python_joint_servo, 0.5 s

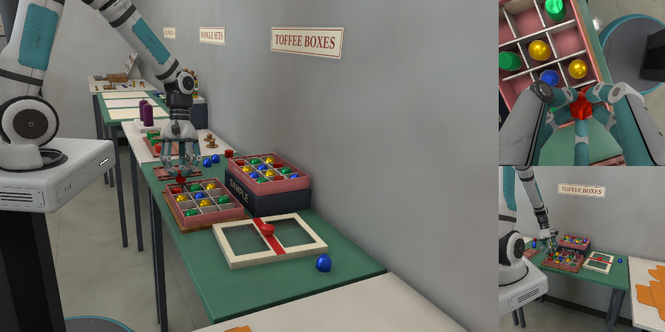R joints -42 10 130 -19 51 -80, 363 190 86, 4 -29 -96, -70 68 -24, 28, tips 0 -22 146, 20 -7 146, 13 18 146, -14 18 146, -21 -7 145. Torso joints 605. Base. Camera 631 -782 473, -6 94 -34, 100 8 3
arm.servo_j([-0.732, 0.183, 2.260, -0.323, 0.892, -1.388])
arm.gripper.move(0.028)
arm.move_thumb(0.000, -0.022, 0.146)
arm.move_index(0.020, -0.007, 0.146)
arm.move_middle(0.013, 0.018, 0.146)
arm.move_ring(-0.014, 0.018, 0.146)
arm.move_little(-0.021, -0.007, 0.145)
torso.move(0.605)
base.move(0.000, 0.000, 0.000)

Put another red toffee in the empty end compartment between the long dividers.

arm.servo_j([-0.432, 0.289, 2.127, -0.322, 0.926, -1.384])
arm.gripper.move(0.013)
arm.move_thumb(0.000, -0.017, 0.144)
arm.move_index(0.013, -0.004, 0.143)
arm.move_middle(0.008, 0.011, 0.142)
arm.move_ring(-0.008, 0.013, 0.143)
arm.move_little(-0.015, -0.004, 0.143)
